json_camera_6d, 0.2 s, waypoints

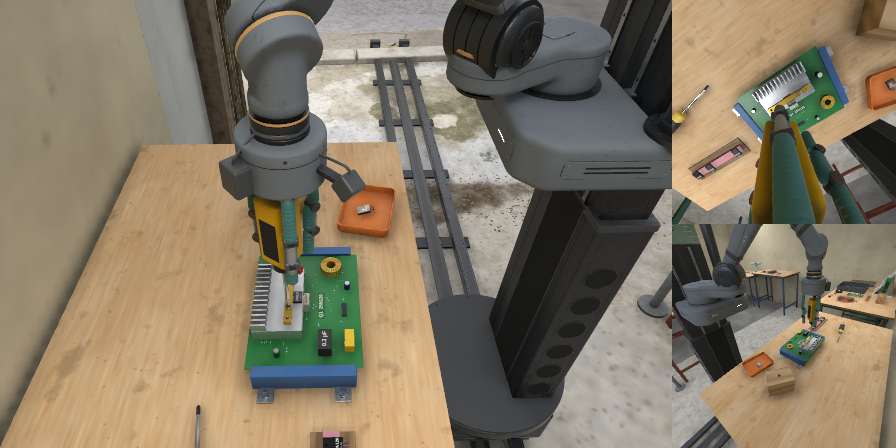R -63 43 660, -2 73 69, -19 -68 71, 51. Base. Camera 657, 0 -73 -69
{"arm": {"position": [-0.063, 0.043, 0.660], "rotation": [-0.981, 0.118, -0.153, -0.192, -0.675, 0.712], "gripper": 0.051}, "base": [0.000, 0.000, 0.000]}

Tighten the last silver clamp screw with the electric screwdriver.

{"arm": {"position": [-0.063, 0.045, 0.664], "rotation": [-0.978, 0.136, -0.159, -0.209, -0.672, 0.711], "gripper": 0.042}, "base": [0.000, 0.000, 0.000]}
